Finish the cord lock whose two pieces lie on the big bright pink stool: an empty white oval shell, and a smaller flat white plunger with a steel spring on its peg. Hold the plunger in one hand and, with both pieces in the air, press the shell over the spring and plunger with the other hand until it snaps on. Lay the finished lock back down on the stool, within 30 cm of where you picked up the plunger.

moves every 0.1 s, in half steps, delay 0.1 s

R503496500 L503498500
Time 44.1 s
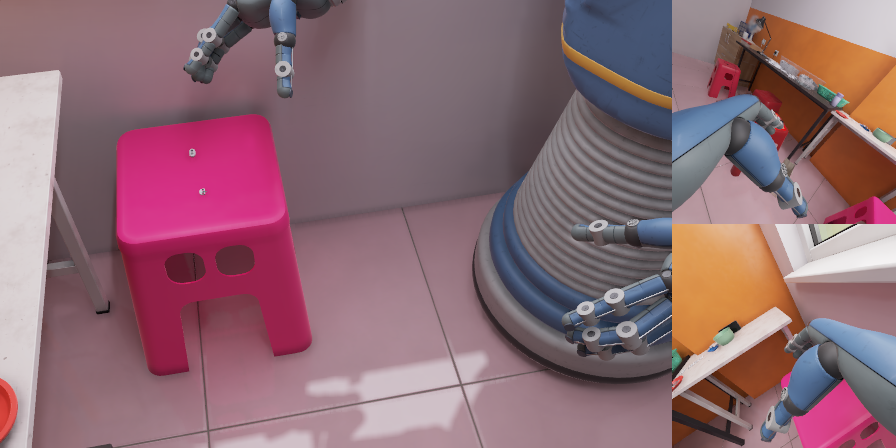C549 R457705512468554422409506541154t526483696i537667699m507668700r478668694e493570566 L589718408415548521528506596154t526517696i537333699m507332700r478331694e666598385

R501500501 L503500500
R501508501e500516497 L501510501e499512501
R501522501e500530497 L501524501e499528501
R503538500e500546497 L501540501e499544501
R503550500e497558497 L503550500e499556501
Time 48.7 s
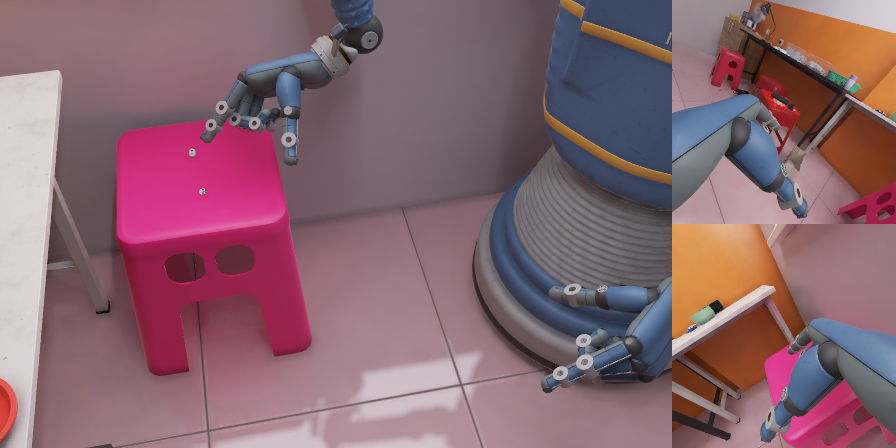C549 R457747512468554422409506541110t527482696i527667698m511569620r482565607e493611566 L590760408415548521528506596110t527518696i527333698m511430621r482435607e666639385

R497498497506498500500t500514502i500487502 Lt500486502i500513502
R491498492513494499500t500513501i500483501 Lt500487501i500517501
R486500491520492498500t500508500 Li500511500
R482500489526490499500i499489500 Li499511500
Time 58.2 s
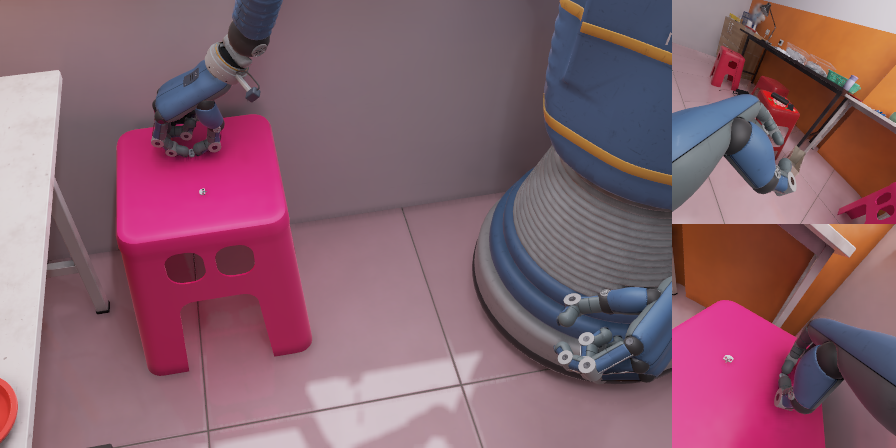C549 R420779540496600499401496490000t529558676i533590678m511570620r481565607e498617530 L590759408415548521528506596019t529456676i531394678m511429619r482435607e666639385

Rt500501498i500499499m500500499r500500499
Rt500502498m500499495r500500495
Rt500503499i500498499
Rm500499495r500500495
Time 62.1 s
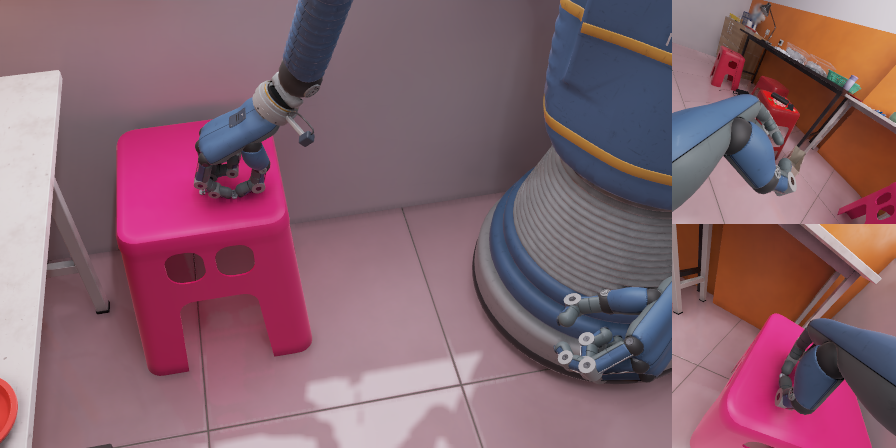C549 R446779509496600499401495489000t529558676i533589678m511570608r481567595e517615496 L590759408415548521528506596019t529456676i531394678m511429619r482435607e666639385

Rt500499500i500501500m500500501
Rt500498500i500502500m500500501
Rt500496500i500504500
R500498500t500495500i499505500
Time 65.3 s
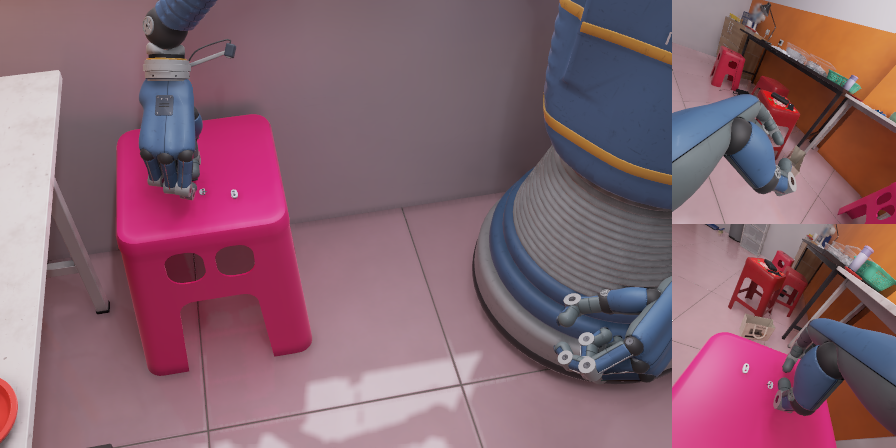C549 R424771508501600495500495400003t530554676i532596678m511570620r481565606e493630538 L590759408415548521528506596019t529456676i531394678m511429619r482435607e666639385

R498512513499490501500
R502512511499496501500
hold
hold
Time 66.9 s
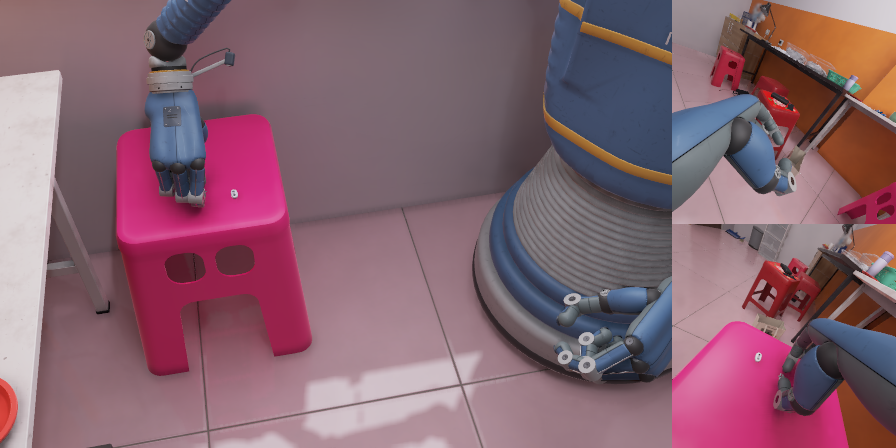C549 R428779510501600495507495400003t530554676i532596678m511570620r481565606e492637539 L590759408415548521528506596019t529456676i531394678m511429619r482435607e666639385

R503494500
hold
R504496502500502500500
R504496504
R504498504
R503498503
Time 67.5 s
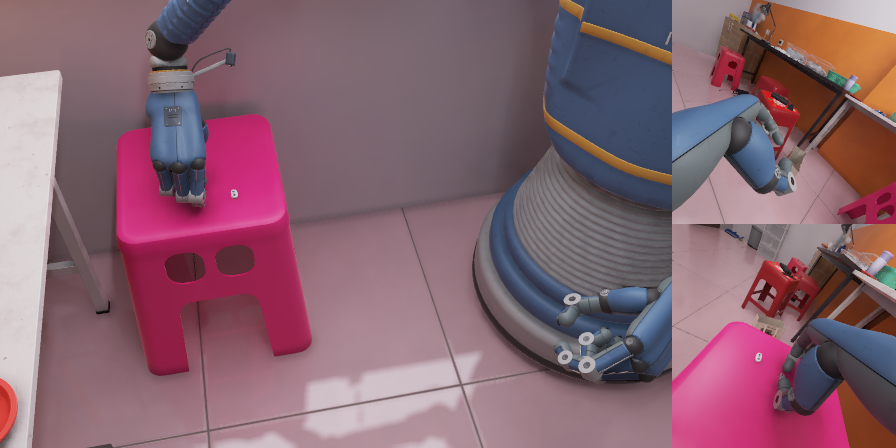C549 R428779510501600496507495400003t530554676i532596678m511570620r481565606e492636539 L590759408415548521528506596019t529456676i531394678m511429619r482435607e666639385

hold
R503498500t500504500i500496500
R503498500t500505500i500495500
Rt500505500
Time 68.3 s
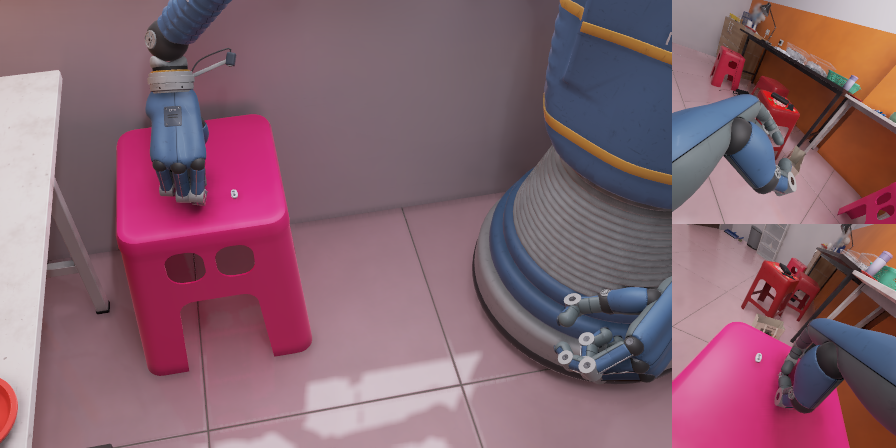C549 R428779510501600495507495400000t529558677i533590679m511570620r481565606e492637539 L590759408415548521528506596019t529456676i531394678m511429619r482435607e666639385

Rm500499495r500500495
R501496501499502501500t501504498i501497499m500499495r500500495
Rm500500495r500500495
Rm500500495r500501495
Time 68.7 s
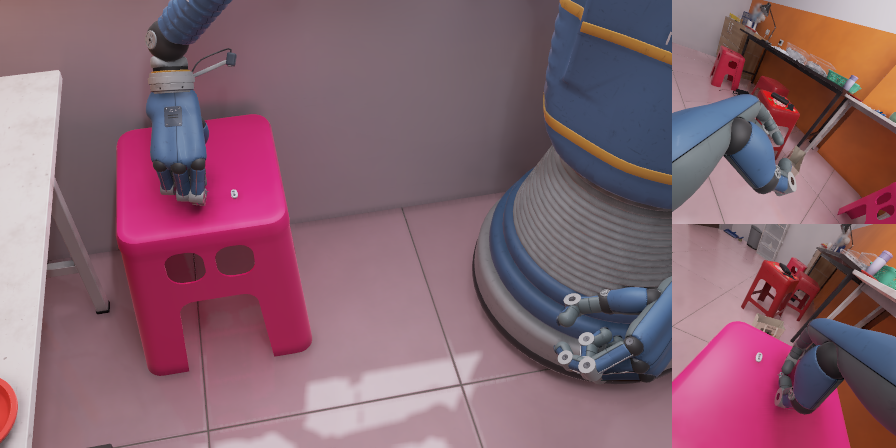C549 R428779510501600495506495400000t530558676i533591678m511569613r481565600e492636539 L590759408415548521528506596019t529456676i531394678m511429619r482435607e666639385

R503498500500500500500m500500495r500501496
Rm500500495r500501496
hold
Rm500501497r500502497
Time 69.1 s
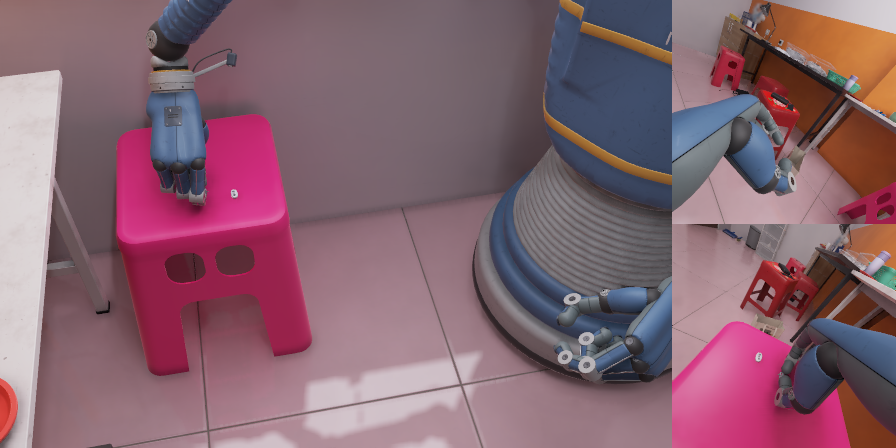C549 R428779510501600495506495400000t530558676i533591678m511569607r481566595e492637539 L590759408415548521528506596019t529456676i531394678m511429619r482435607e666639385

hold
Rm500502498
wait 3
R507488499
R514484498499498501500
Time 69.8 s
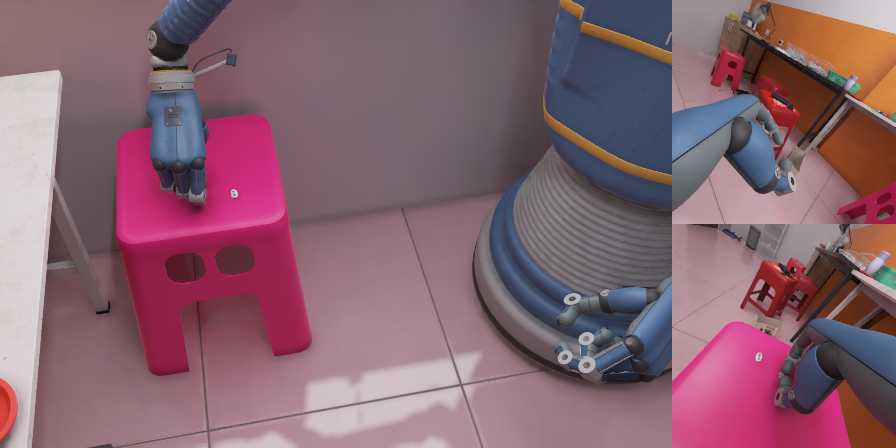C549 R428779510501600495506495400000t530558676i533591678m511572604r481568593e492636539 L590759408415548521528506596019t529456676i531394678m511429619r482435607e666639385

R530482492499496501500t501503499i500497499
R543486488496494501500m500500501
R550490485t500502500m500499503r500499502
R545494487497494500500
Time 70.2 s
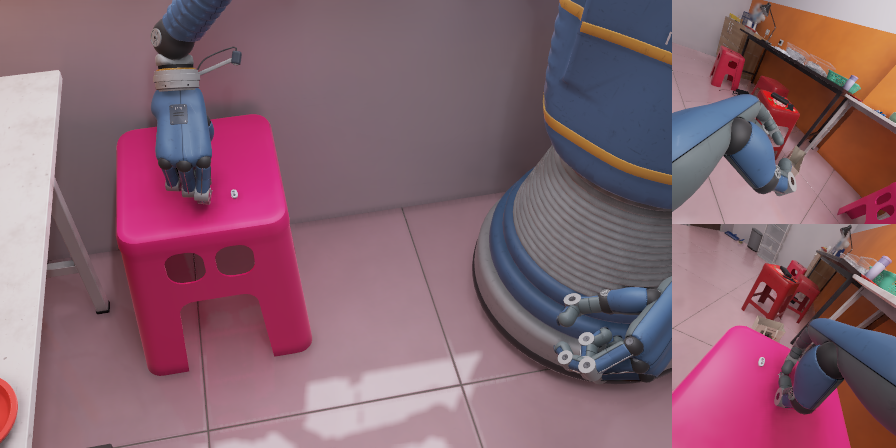C549 R433777509500600493508493401000t530559676i533590679m511571605r481568593e493631538 L590759408415548521528506596019t529456676i531394678m511429619r482435607e666639385

R532498491t500503499
R520502495499498499500i500497499
Rm500501498r500501499
Rm500500499
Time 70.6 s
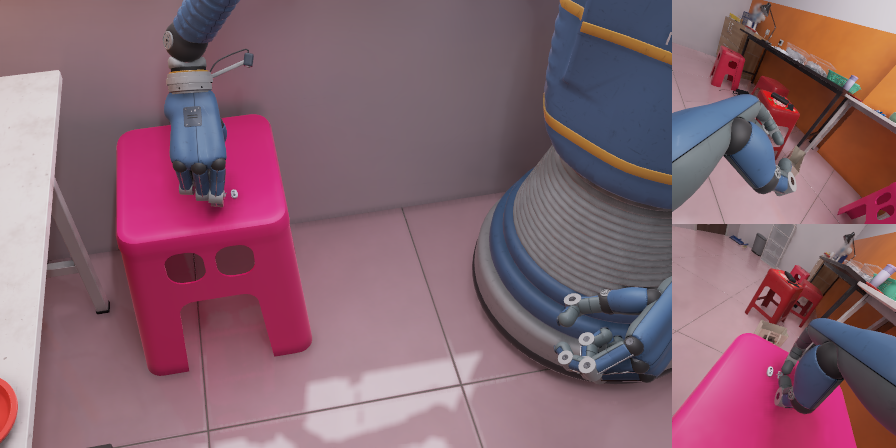C549 R438778507500600492510492401000t530559676i533590679m511571607r481567595e493629537 L590759408415548521528506596019t529456676i531394678m511429619r482435607e666639385

R503496500499500499500t500502499i500498499m500500501r500500501
Rm500499503r500499502
Rr500499503
Rm500500502
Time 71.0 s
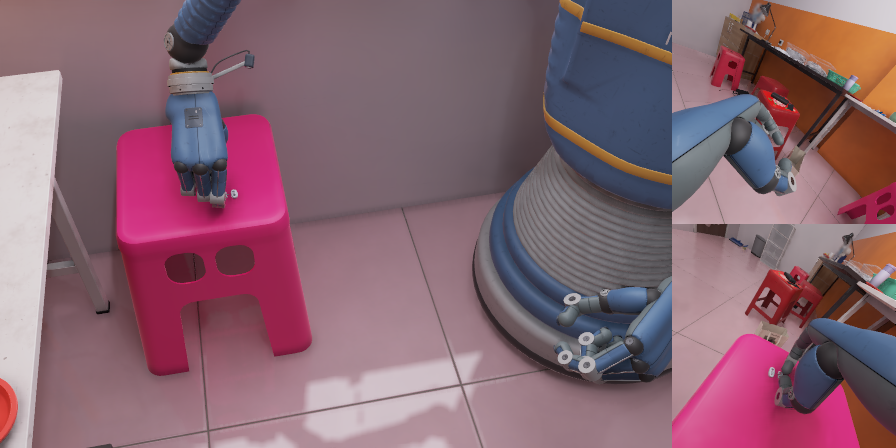C549 R438778507501600492510492401000t530559676i533590679m511570608r481567596e493630538 L590759408415548521528506596019t529456676i531394678m511429619r482435607e666639385

R501496499500498500500
R503496497
R504498499499498501500
R506498500
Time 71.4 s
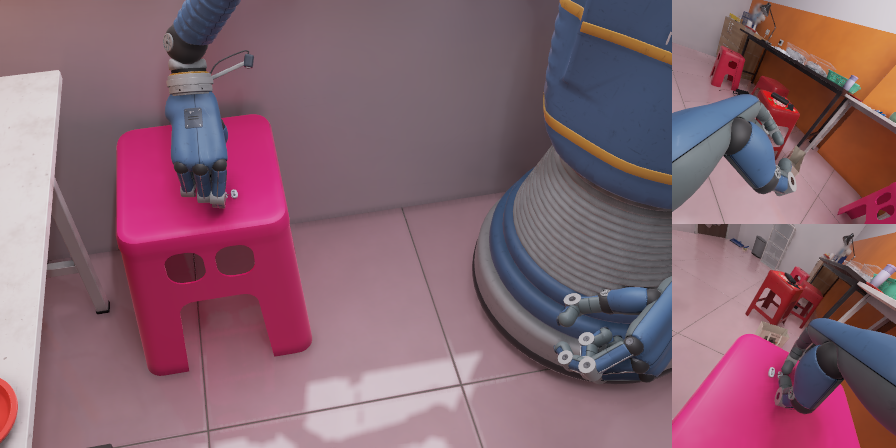C549 R438778506501600492510492401000t530559676i533590679m511570609r481567597e493630537 L590759408415548521528506596019t529456676i531394678m511429619r482435607e666639385

R507496502
R507494502
R508494500
R507496502
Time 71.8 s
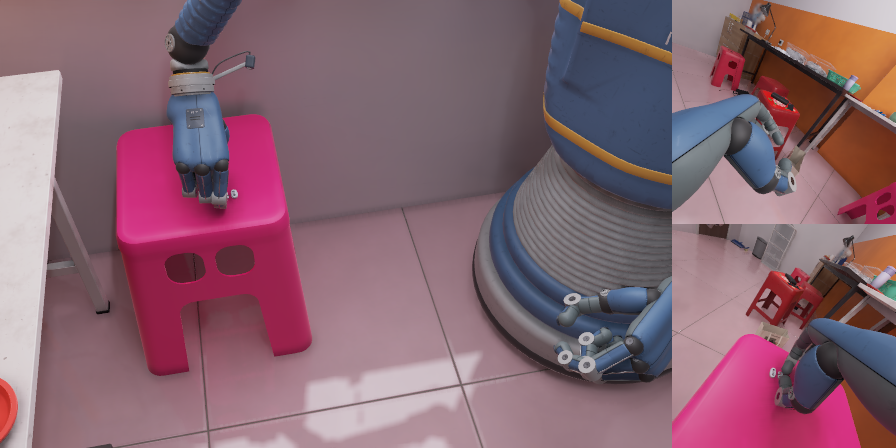C549 R439778507500600491511491401000t530559676i533590679m511570609r481567597e493629538 L590759408415548521528506596019t529456676i531394678m511429619r482435607e666639385

R507496502
R507496502
R508496503
R508496503
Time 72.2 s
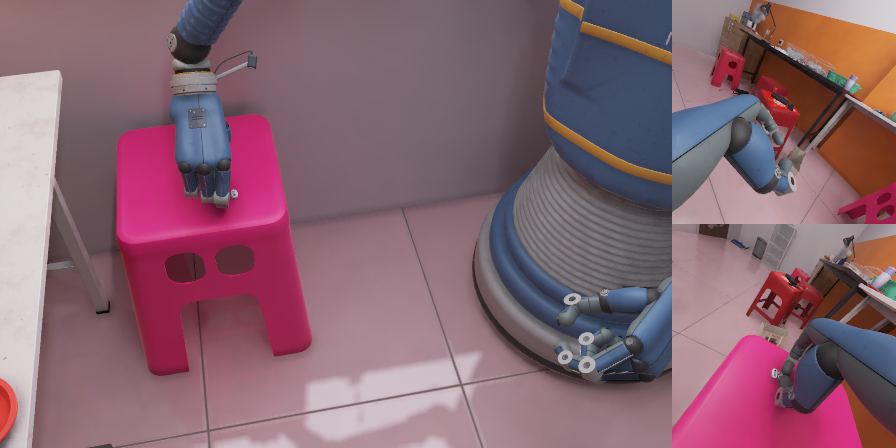C549 R440779507501600491511491401000t530559676i533590679m511570609r481567597e493629538 L590759408415548521528506596019t529456676i531394678m511429619r482435607e666639385

R508496503
R508496500
R508496500
R508496500
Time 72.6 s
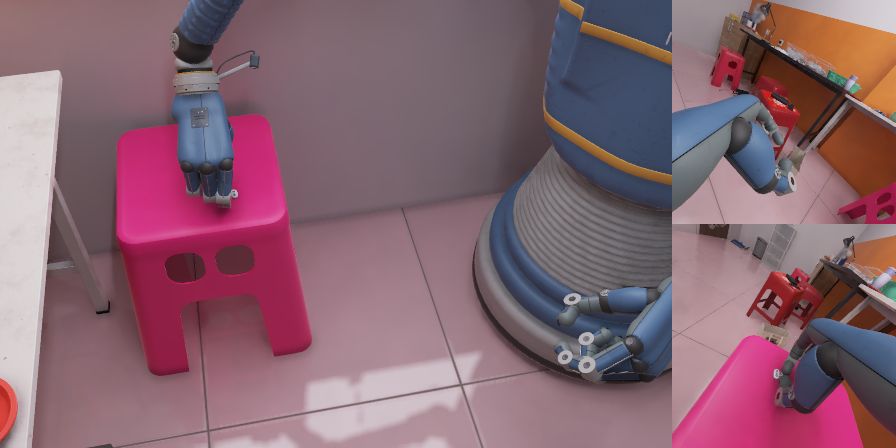C549 R441779507500600491511491401000t530559676i533590679m511570609r481567597e493628538 L590759408415548521528506596019t529456676i531394678m511429619r482435607e666639385

R508496503
R508496503
R508496503
R507496502
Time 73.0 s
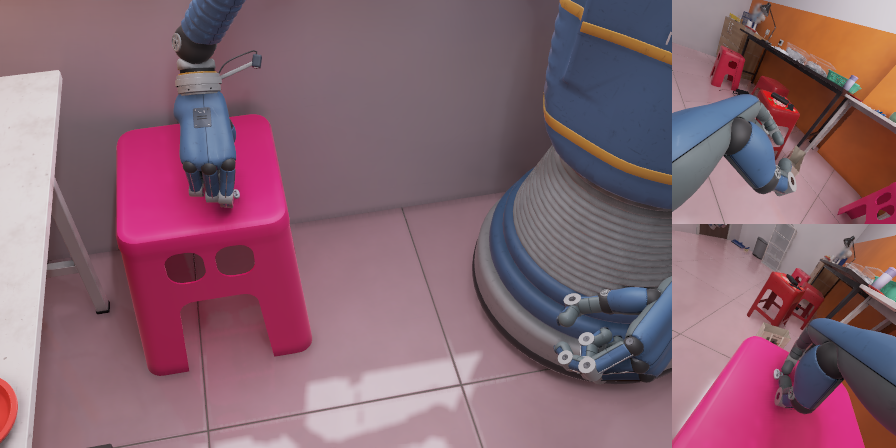C549 R442779507500600491511491401000t530559676i533590679m511570609r481567597e493628538 L590759408415548521528506596019t529456676i531394678m511429619r482435607e666639385

R507496502m500500501
R507496502i500499500
R508496503t499504501i500496501m499500511r500498510
R508494503
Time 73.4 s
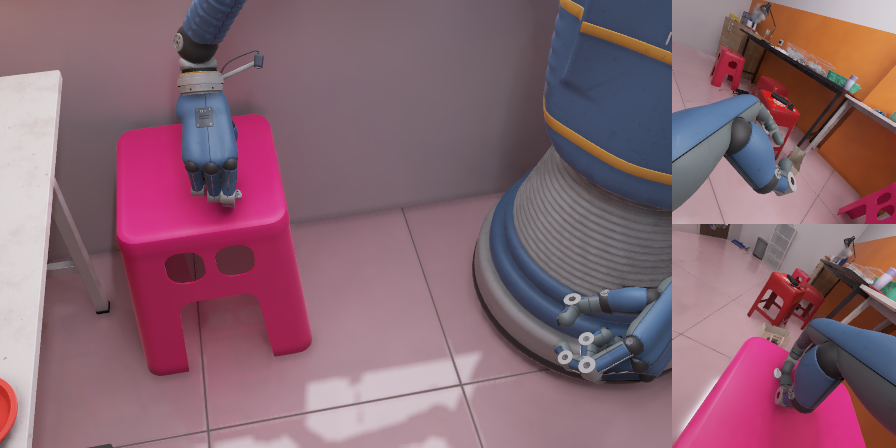C549 R443779508500600491511491401000t530561675i533588678m511570610r481566598e493627538 L590759408415548521528506596019t529456676i531394678m511429619r482435607e666639385

R507494502t500504500r500499507
R507496502t501501499i501498499m500500501r500500501
R508496500t501503498i501495497m500500495r500500496
R508496500m500499495r500500495
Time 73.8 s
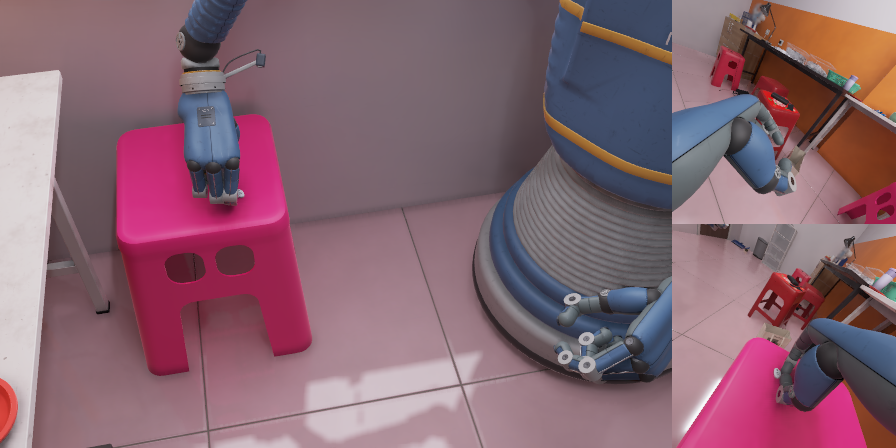C549 R444779508501600491511491401000t530564676i534586679m511570619r481565606e493627538 L590759408415548521528506596019t529456676i531394678m511429619r482435607e666639385

R508496500m500499495r500500495
R507496502m500500495r500500495
Rm500500495r500501495
R504496502m500500495r500501495
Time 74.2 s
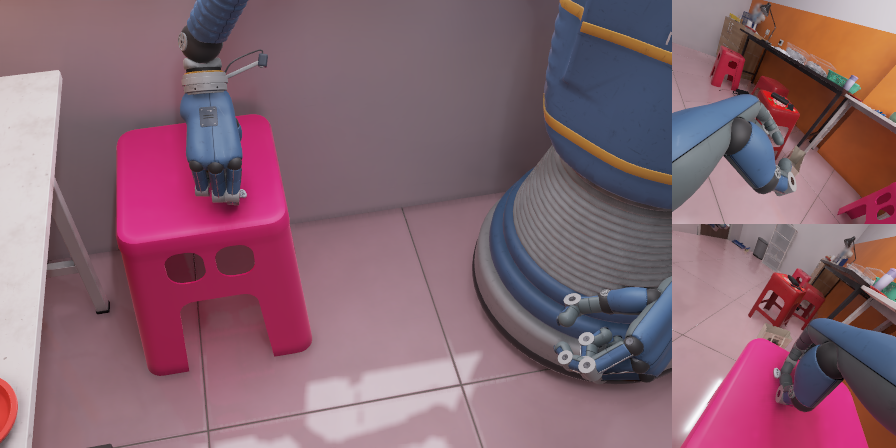C549 R445779508500600491511491401000t530564676i534585678m511570612r481565599e493626538 L590759408415548521528506596019t529456676i531394678m511429619r482435607e666639385

Rm500500495r500501496
Rm500501496r500501497
Rm500501497r500502497
R500494500t500502499i500498499m500501498
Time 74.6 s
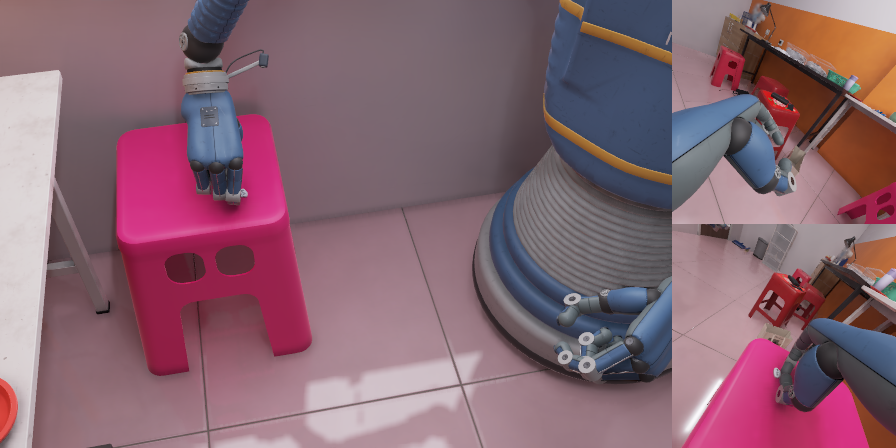C549 R445779508501600491511491401000t530564676i534585678m511570606r481566594e493626538 L590759408415548521528506596019t529456676i531394678m511429619r482435607e666639385

R499482501500504500500t500499500i500501500m500500502r500500502
R497468500500508500500t500493500i499508500m500500503r500498508
R499466501500520500500t500489501i499512500m500499512r500499509
R501474501500532500500t500490500i499511500r500499509
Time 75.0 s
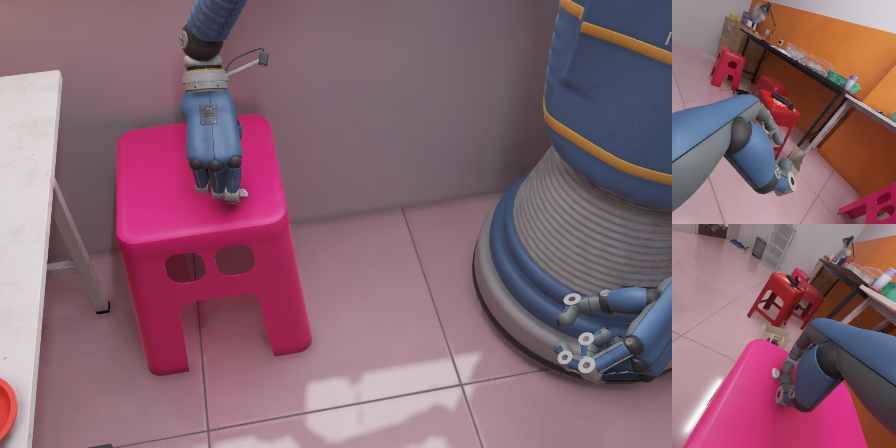C549 R445776508500600491508491401000t530559676i533590678m511570608r481566598e494622538 L590759408415548521528506596019t529456676i531394678m511429619r482435607e666639385

R507486505501542499500i499506500m500500508r500499507
R508492506501544499500t500498500m500500504
R511492506503546500500m500501503
R511492506503544500500e503470519
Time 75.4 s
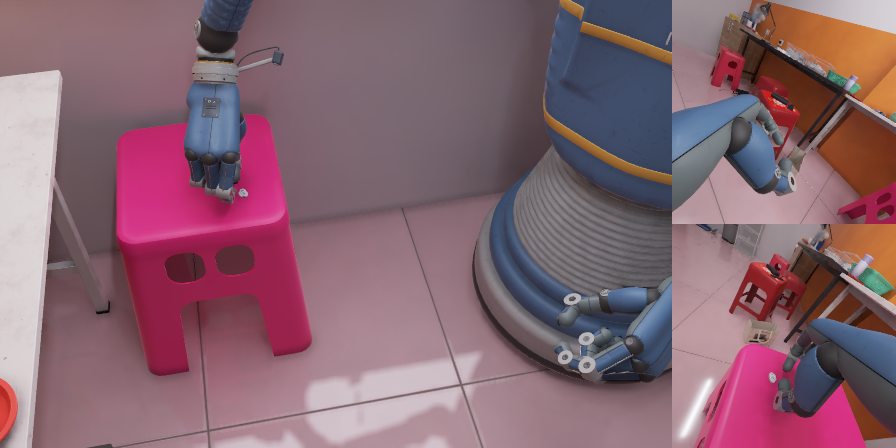C549 R445774509499600492484492402007t529551676i532599679m511569619r481565607e495615541 L590759408415548521528506596019t529456676i531394678m511429619r482435607e666639385

R510490505503544500500t500501500
R510490505501544499500
R510492505501544499500
R510492505501544499500
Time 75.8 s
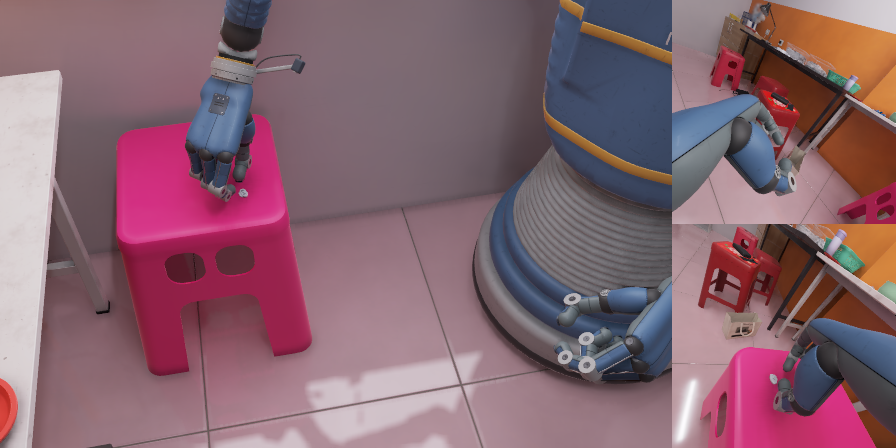C549 R446774510497600493457493410006t529552676i532599679m511570620r481565607e496608544 L590759408415548521528506596019t529456676i531394678m511429619r482435607e666639385

R510492505501544499500
R511492503501544499500
R510492505501544499500
R508492503503544500500
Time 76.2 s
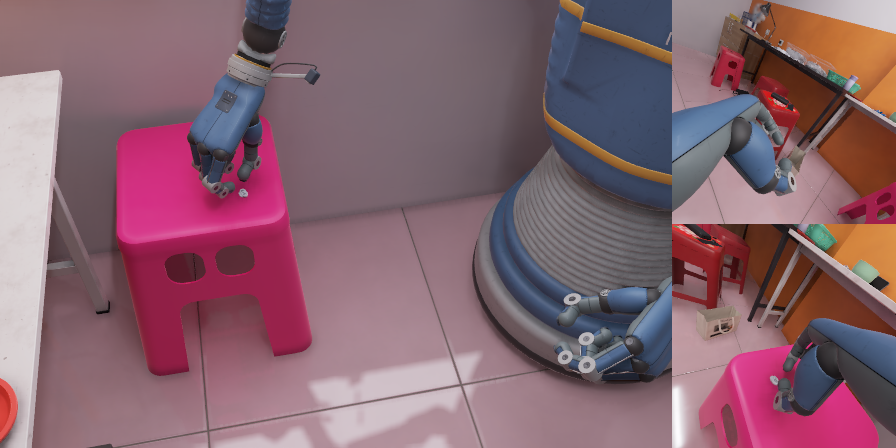C549 R448773511497600495434494425006t529552676i532599679m511570620r481565607e498605539 L590759408415548521528506596019t529456676i531394678m511429619r482435607e666639385

R508492503503544500500
R508494503503542500500
R508494503503538500500
R507494505503532500500
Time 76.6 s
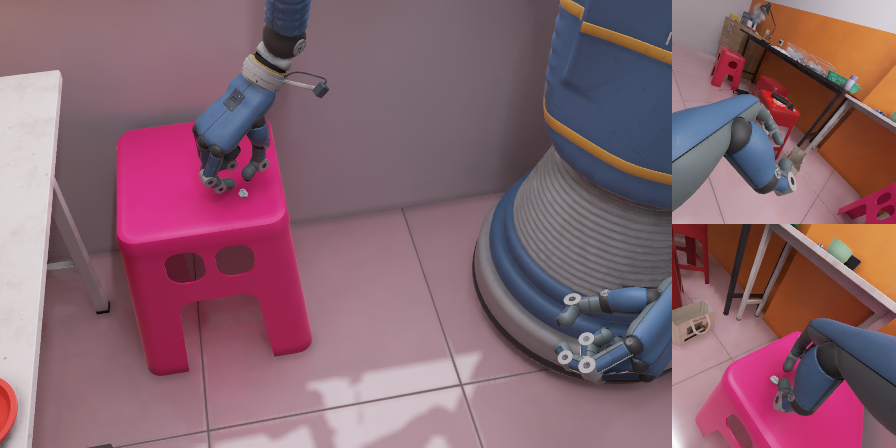C549 R449772512496600496416495446006t529552676i532599679m511570620r481565607e502603528 L590759408415548521528506596019t529456676i531394678m511429619r482435607e666639385

R505494503503526500500
R504494502503518500500
hold
hold
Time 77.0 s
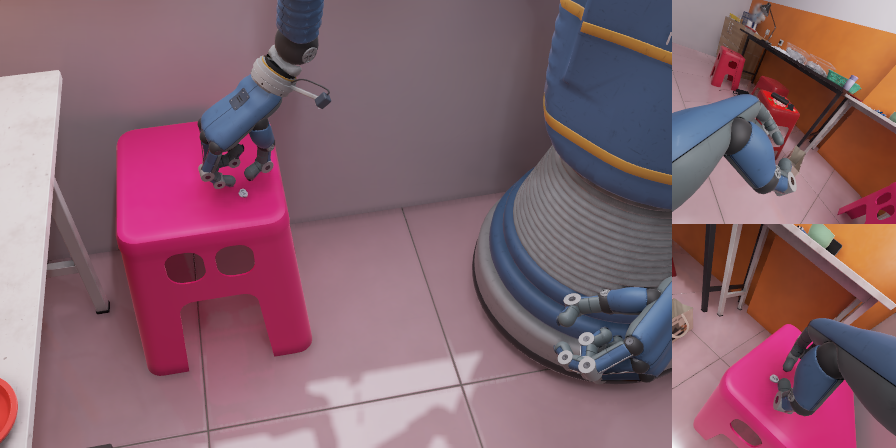C549 R450772512496600498409495459006t529552676i532599679m511570620r481565607e505603522 L590759408415548521528506596019t529456676i531394678m511429619r482435607e666639385

R501496499500500500500
hold
hold
R502504493500498500500
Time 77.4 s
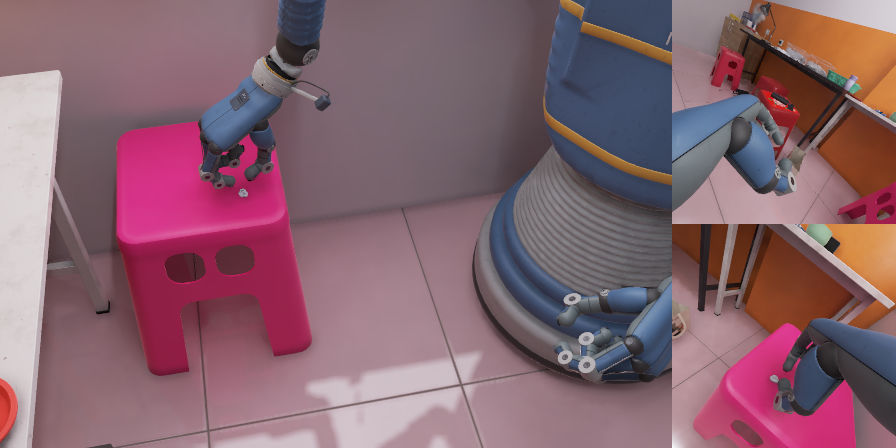C549 R450772512496600498409496460006t529552676i532599679m511570620r481565607e505603521 L590759408415548521528506596019t529456676i531394678m511429619r482435607e666639385

R503512489
R504522483500496500500
R505526485500496500500
R503522489
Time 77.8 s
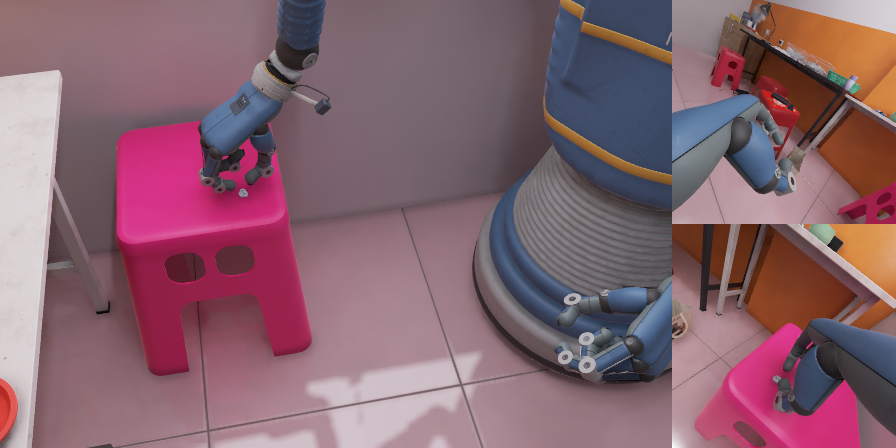C549 R450775510496600498409496458006t529552676i532599679m511570620r481565607e505606520 L590759408415548521528506596019t529456676i531394678m511429619r482435607e666639385

R504518496
hold
hold
hold
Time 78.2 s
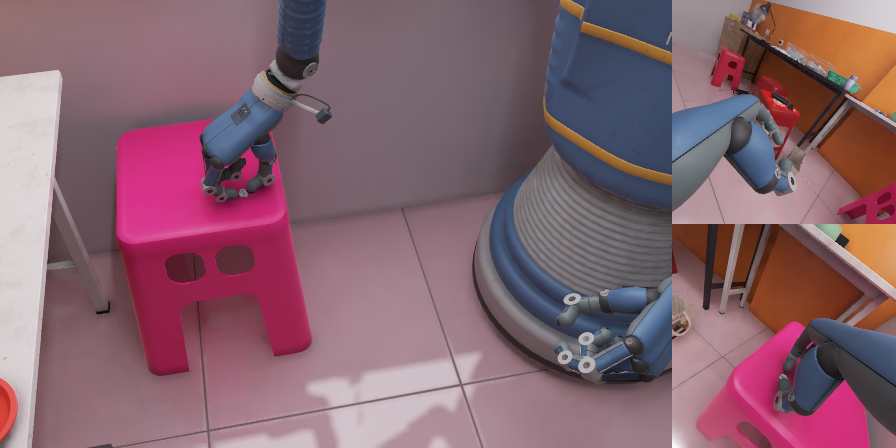C549 R450779509497600498410496457006t529552676i532599679m511570620r481565607e504609519 L590759408415548521528506596019t529456676i531394678m511429619r482435607e666639385

hold
R503498500
R504498499501500501500
R504500499
hold
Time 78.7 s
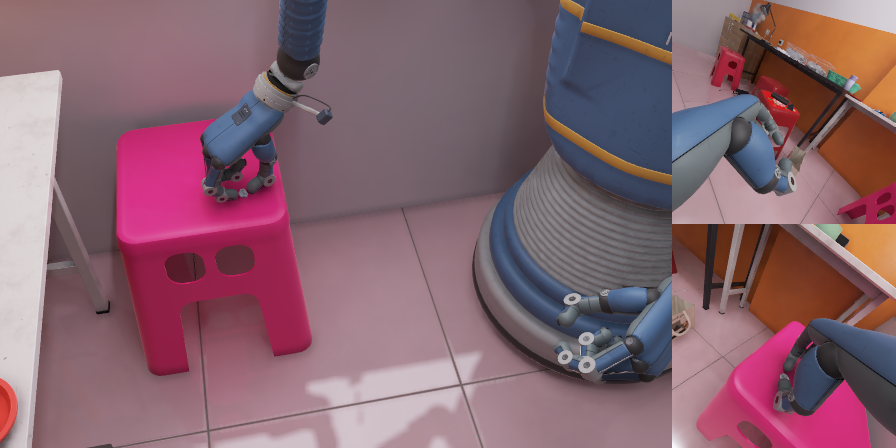C549 R451779509496600498410496457006t529552676i532599679m511570620r481565607e504609518 L590759408415548521528506596019t529456676i531394678m511429619r482435607e666639385

R503500500
Rt500504500i500497500
Ri500496500
Rt500504500i501495500
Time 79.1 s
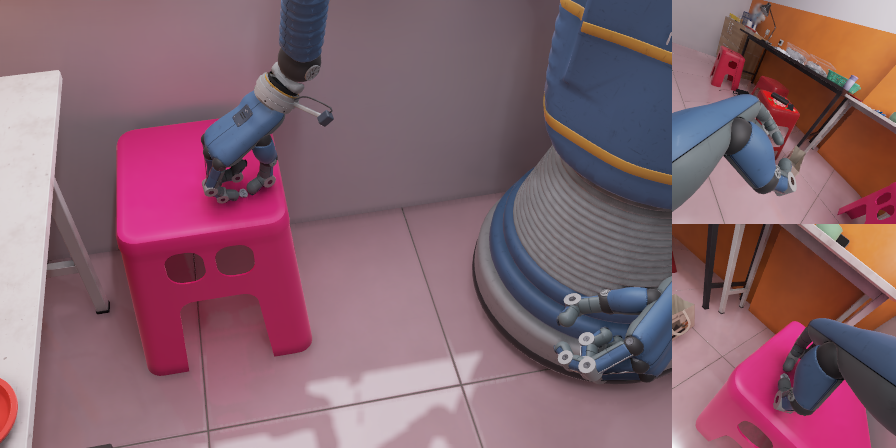C549 R451779509496600498410495457002t529555676i532596678m511570620r481565607e504610518 L590759408415548521528506596019t529456676i531394678m511429619r482435607e666639385

R501500501t500503500i501495500
Ri500496501
Rt500503500i500496501
R504498502t500500499i500499499m500500499r500500499
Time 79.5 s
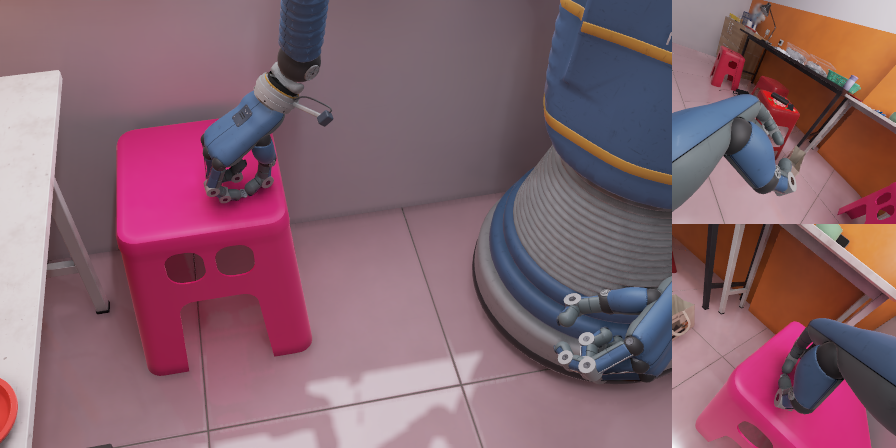C549 R450779509496600498410495457000t529557677i533592679m511570620r481565607e504610518 L590759408415548521528506596019t529456676i531394678m511429619r482435607e666639385

Rt500501498m500499495r500500495
hold
Rt500504499i500497499m500499495r500500495
R501498501m500500495r500500495
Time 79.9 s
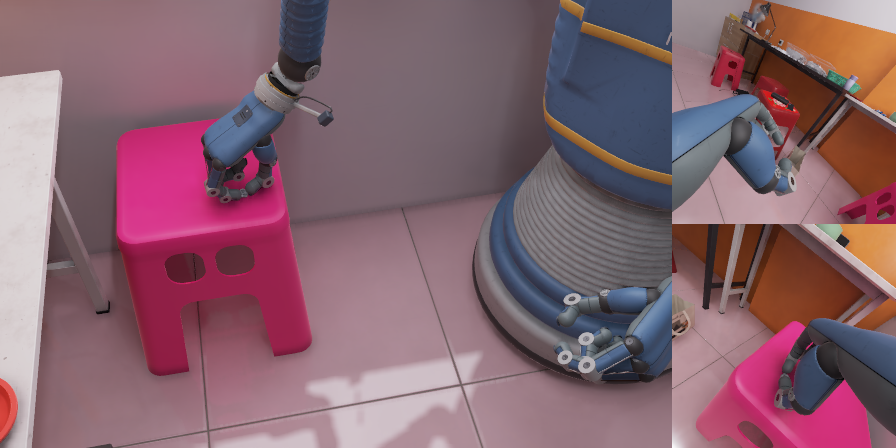C549 R451779509496600498410496457000t529557676i533593678m511569615r481565601e504610518 L590759408415548521528506596019t529456676i531394678m511429619r482435607e666639385

Rm500500495r500501495
R501496501t500503499m500500495r500501496
Rm500501496r500502497
hold
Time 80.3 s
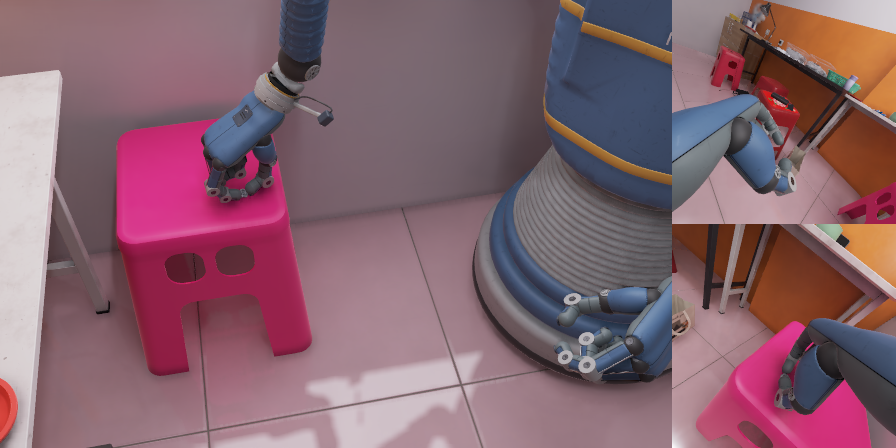C549 R451779509496600498410496457000t529557676i533592678m511570608r481566596e504610518 L590759408415548521528506596019t529456676i531394678m511429619r482435607e666639385

hold
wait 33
Ri501496499
hold
hold
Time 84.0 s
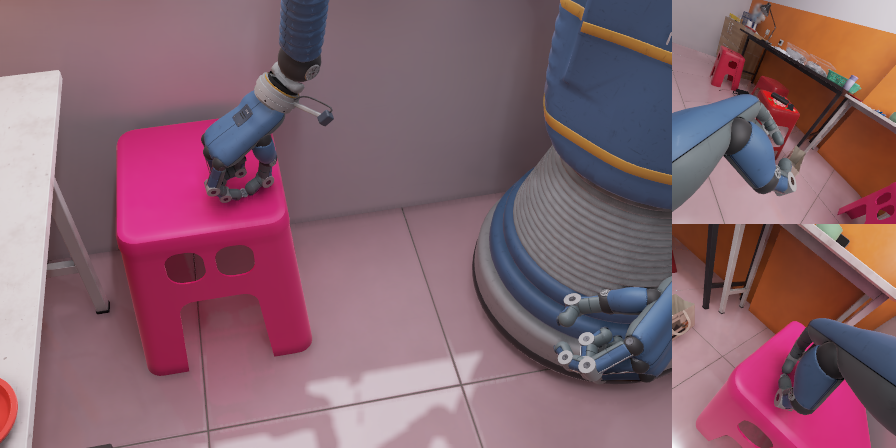C549 R451779509496600498410496457000t529557676i533592679m511571607r481567595e504610518 L590759408415548521528506596019t529456676i531394678m511429619r482435607e666639385

hold
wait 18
R501494499
R501488499
R501482499
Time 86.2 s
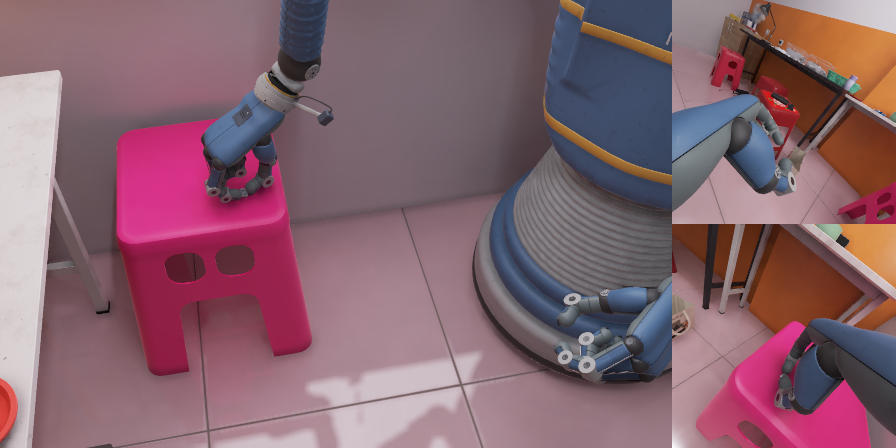C549 R451779509496600498410496457000t529557676i533592679m511571607r481567595e504609518 L590759408415548521528506596019t529456676i531394678m511429619r482435607e666639385

R501476501
R501480501
hold
hold
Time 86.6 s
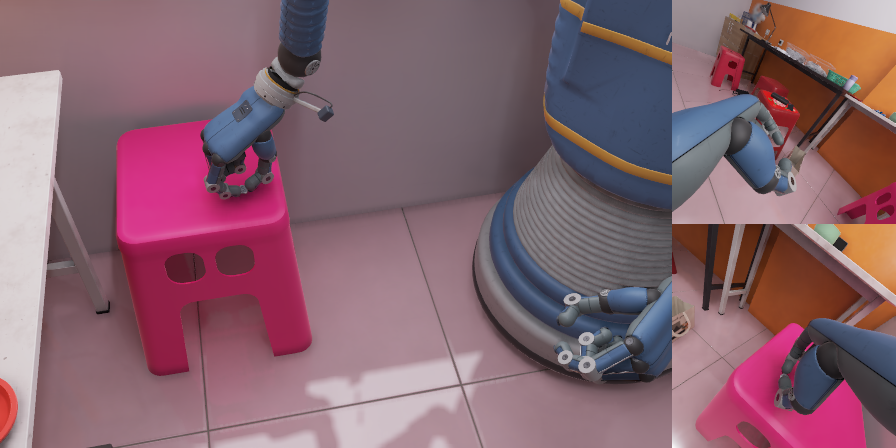C549 R451776509496600498410495457000t529557676i533592679m511571607r481567595e505607519 L590759408415548521528506596019t529456676i531394678m511429619r482435607e666639385

hold
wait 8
Rt500502499
hold
hold
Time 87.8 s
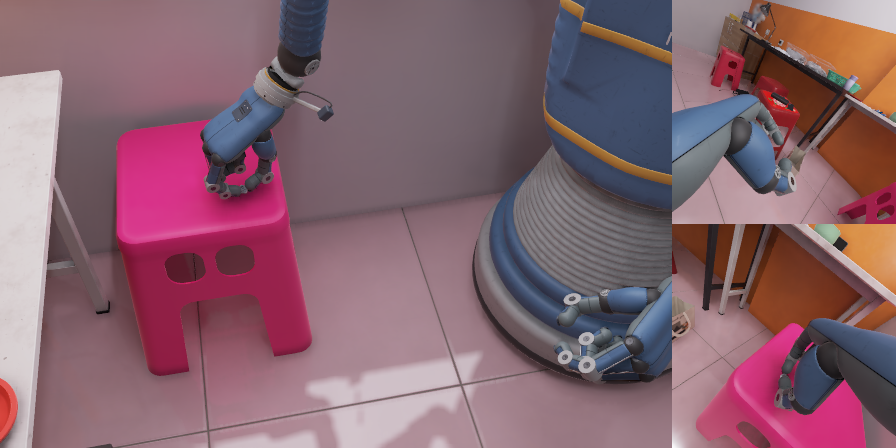C549 R451776509496600498410496457000t529556676i533592679m511571607r481567595e505607519 L590759408415548521528506596019t529456676i531394678m511429619r482435607e666639385

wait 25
R503502500
R503508500
R503512500
R500510500
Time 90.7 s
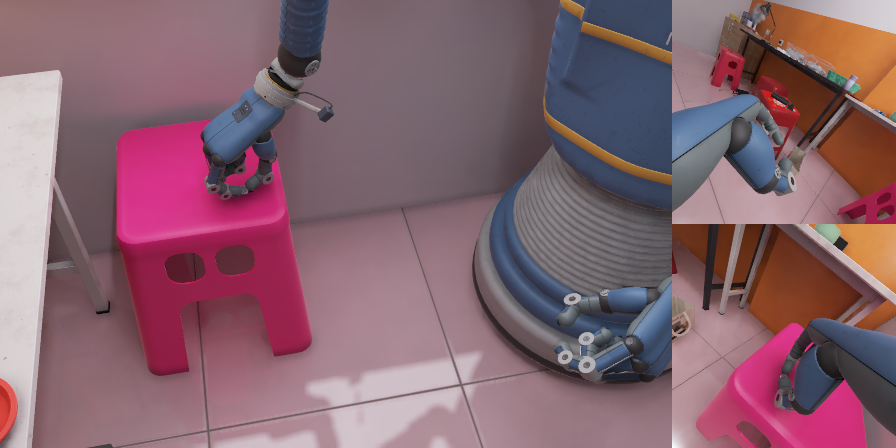C549 R451777509496600498410496457000t529556676i533592679m511571607r481567595e505608518 L590759408415548521528506596019t529456676i531394678m511429619r482435607e666639385

hold
Ri500498499
Rt500501500i500499500
Rt500499500i500501500
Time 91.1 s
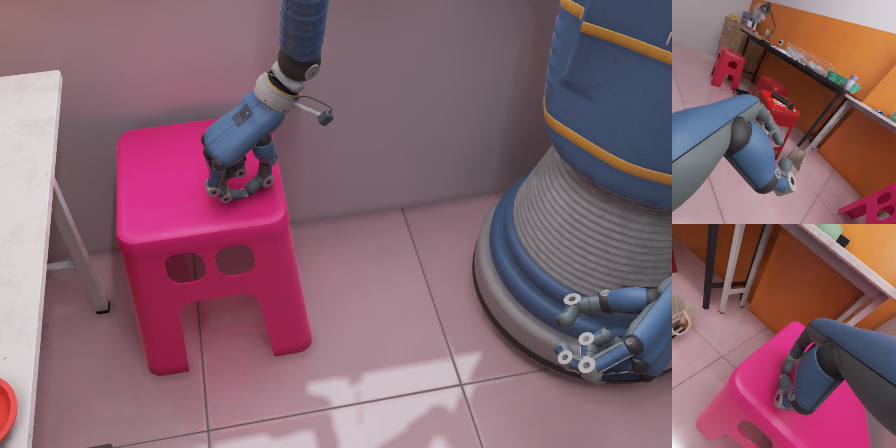C549 R451779509496600498410496457000t529556676i533592679m511571607r481567595e504609518 L590759408415548521528506596019t529456676i531394678m511429619r482435607e666639385

Rt500497500i500502500
Rt500496500i500504500
Rt500495500i499507500m500499505r500499504
Rm500499508r500498508
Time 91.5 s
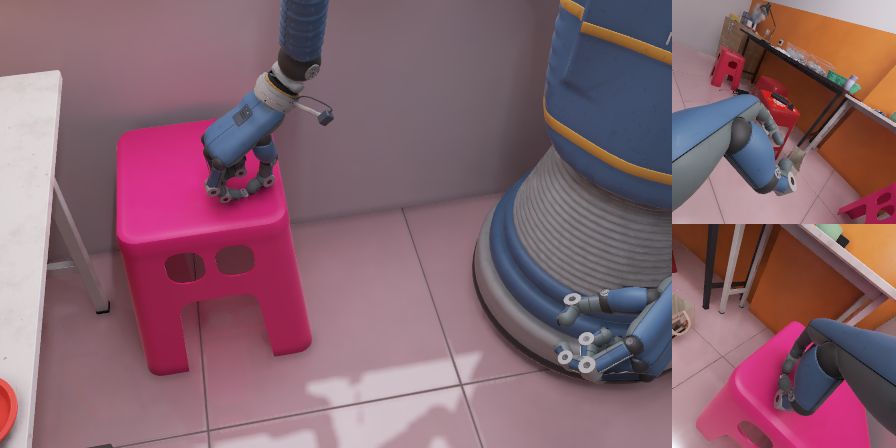C549 R451779509496600498410496457004t529553676i533595679m511571607r481567595e504609518 L590759408415548521528506596019t529456676i531394678m511429619r482435607e666639385

Rm500500509r500498508
Rm500500506r500499506
Rr500500504
Rm500500502
